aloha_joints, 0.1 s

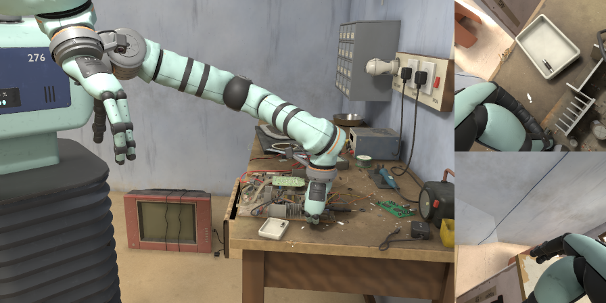R joints 122 36 -93 101 -129 87 -111, 505 32 287, 0 0 -100, 100 0 0, 81, tips 13 -10 103, 18 89 104, 3 90 105. L joints 37 66 -35 69 103 -91 -23, 459 507 7, -33 45 -83, -49 67 56, 0, tips 18 -23 106, 16 -34 98, 4 -34 54. Torso joints 226. Camera 972 -134 422, -76 58 -30, 61 79 -1
[0.647, 1.155, -0.607, 1.211, 1.799, -1.582, -0.408, 0.00, 0.018, -0.023, 0.106, 0.016, -0.034, 0.098, 0.004, -0.034, 0.054, 2.125, 0.636, -1.624, 1.762, -2.255, 1.515, -1.929, 1.00, 0.013, -0.010, 0.103, 0.018, 0.089, 0.104, 0.003, 0.090, 0.105, 0.226]

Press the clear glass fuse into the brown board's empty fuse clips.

[0.647, 1.155, -0.607, 1.211, 1.799, -1.582, -0.408, 0.00, 0.016, -0.024, 0.105, 0.016, -0.035, 0.098, 0.004, -0.034, 0.054, 2.125, 0.636, -1.624, 1.762, -2.255, 1.515, -1.930, 1.00, 0.013, -0.010, 0.103, 0.018, 0.089, 0.104, 0.003, 0.090, 0.105, 0.226]
